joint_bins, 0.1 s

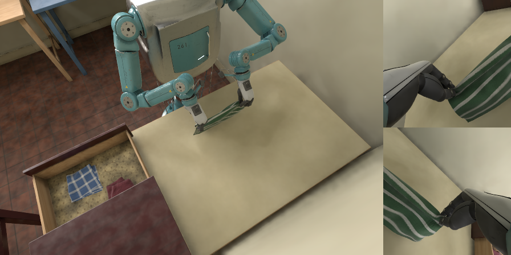R joints 27 22 -39 126 7 -101 45, 428 -126 158, 0 0 -100, 100 -1 0, 0, tips 14 36 125, 21 50 125, 4 51 125. L joints 52 34 -68 124 22 -95 72, 431 108 158, 0 0 -100, -100 1 0, 0, tips 16 -36 125, 23 -48 125, 5 -46 125. Torso joints 370. Base. Camera 820 -355 1005, -42 20 -89, 49 87 -3

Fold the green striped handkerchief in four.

136 124 130 112 131 135 123 0 128 128 128 128 128 128 128 128 128 132 124 131 112 132 136 120 0 128 128 128 128 128 128 128 128 128 128 128 128 128
